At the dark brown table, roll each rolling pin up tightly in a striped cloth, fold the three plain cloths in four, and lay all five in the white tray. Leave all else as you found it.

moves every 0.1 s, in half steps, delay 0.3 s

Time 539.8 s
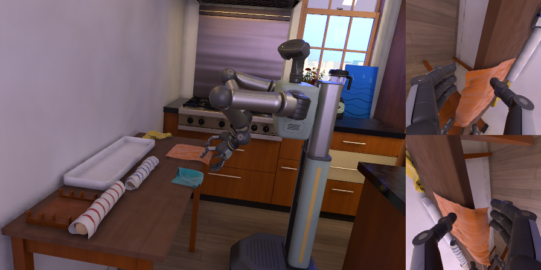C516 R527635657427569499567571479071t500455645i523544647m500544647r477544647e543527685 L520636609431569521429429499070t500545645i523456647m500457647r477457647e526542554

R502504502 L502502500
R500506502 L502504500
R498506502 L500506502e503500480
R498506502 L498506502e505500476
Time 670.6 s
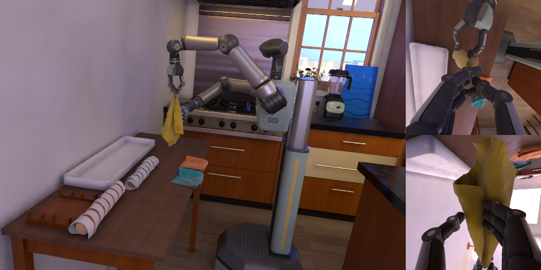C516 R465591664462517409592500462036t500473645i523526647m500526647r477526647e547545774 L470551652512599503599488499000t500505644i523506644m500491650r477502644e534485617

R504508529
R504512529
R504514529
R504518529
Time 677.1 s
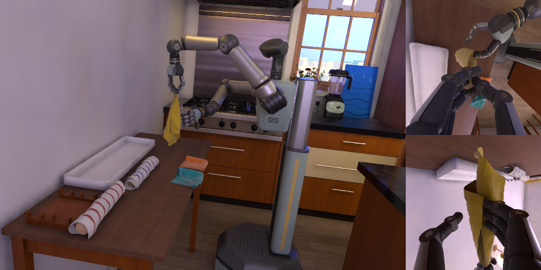C516 R474594665422521441560499420040t500471645i523528647m500528647r477528647e550550777 L470551652512599503599488499000t500505644i523506644m500491650r477502644e534485617

hold
hold
hold
hold
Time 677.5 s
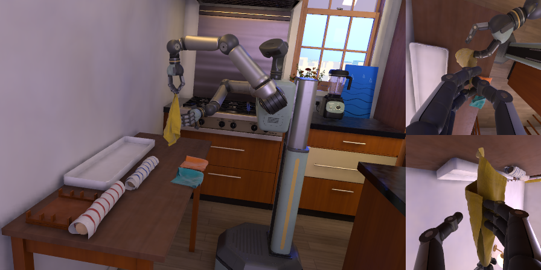C516 R474594665422521441560499420040t500471645i523528647m500528647r477528647e550550777 L470551652512599503599488499000t500505644i523506644m500491650r477502644e534485617

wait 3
R501498492
R500500488
R500500488
R499500490
R497500492
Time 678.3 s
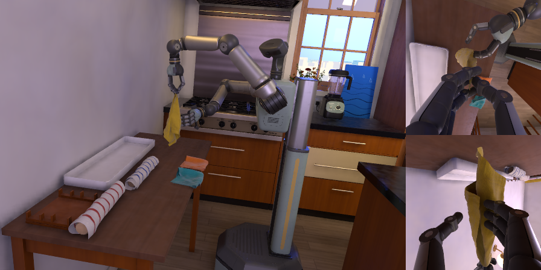C516 R474594664422521441560499420040t500471645i523528647m500528647r477528647e549550776 L470551652512599503599488499000t500505644i523506644m500491650r477502644e534485617

R495500495
R490502497
R488502496
R486502496
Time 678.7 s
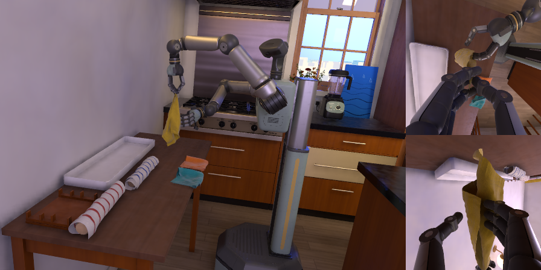C516 R473594662422521441560499420040t500471645i523528647m500528647r477528647e548551775 L470551652512599503599488499000t500505644i523506644m500491650r477502644e534485617

R486504498
R488504500
R488504502
R488504502
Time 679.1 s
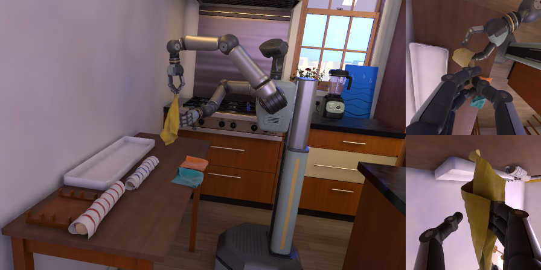C516 R470595662422521441560499420040t500471645i523528647m500528647r477528647e547551773 L470551652512599503599488499000t500505644i523506644m500491650r477502644e534485617

R490506503
R494504501
R500500500
hold
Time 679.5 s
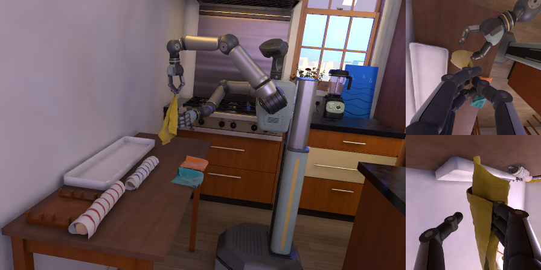C516 R467597663422521441560499420040t500471645i523528647m500528647r477528647e546552773 L470551652512599503599488499000t500505644i523506644m500491650r477502644e534485617

hold
hold
hold
hold
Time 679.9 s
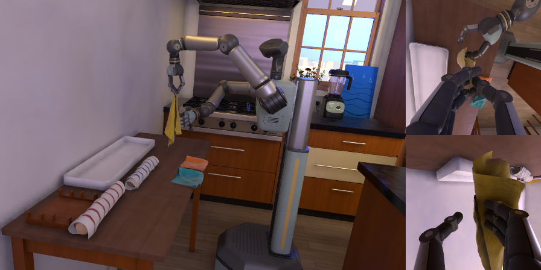C516 R466597663422521441560499420040t500471645i523528647m500528647r477528647e546552773 L470551652512599503599488499000t500505644i523506644m500491650r477502644e534485617

hold
hold
hold
hold
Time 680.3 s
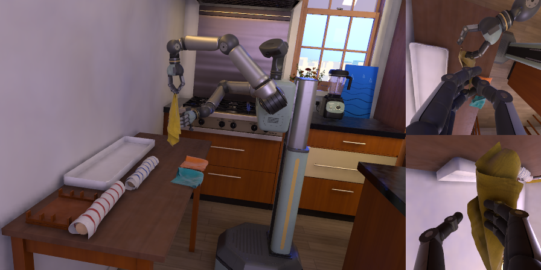C516 R466597663422521441560499420040t500471645i523528647m500528647r477528647e546552773 L469551652512599503599488499000t500505644i523506644m500491650r477502644e534485617

hold
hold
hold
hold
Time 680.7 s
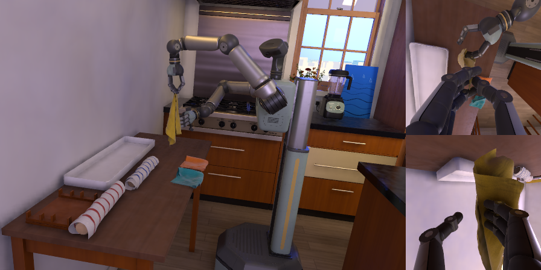C516 R466597663422521441560499420040t500471645i523528647m500528647r477528647e546552773 L470551652512599503599488499000t500505644i523506644m500491650r477502644e534485617

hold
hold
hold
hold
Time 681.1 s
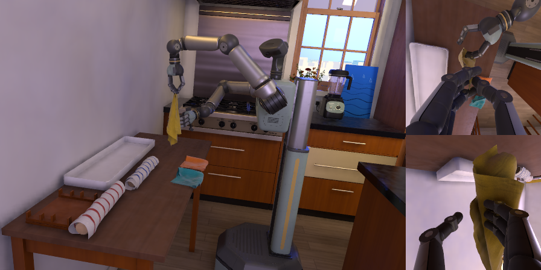C516 R466597663422521441560499420040t500471645i523528647m500528647r477528647e546552773 L470551652512599503599488499000t500505644i523506644m500491650r477502644e534485617

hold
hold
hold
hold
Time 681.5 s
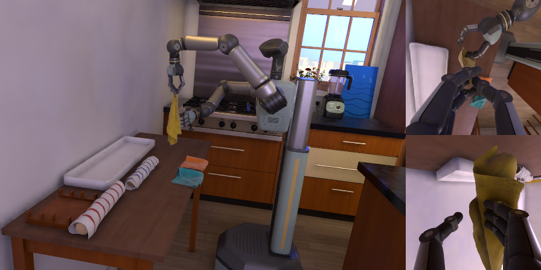C516 R466597663422521441560499420040t500471645i523528647m500528647r477528647e546552773 L470551652512599503599488499000t500505644i523506644m500491650r477502644e534485617

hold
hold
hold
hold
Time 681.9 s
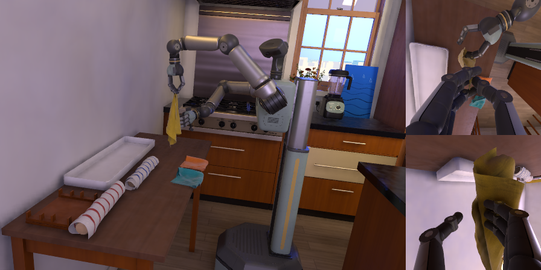C516 R466597663422521441560499420040t500471645i523528647m500528647r477528647e546552773 L470551652512599503599488499000t500505644i523506644m500491650r477502644e534485617

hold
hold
R499500496502490502500
R495500495502478502500
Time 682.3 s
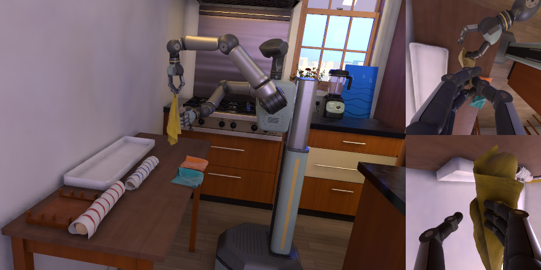C516 R466597663422521441560499420040t500471645i523528647m500528647r477528647e546552773 L470551652512599503599488499000t500505644i523506644m500491650r477502644e534485617

R492502497500474500500e498484500
R492502497500474498500
R493500495500474500500
R495500495500474500500
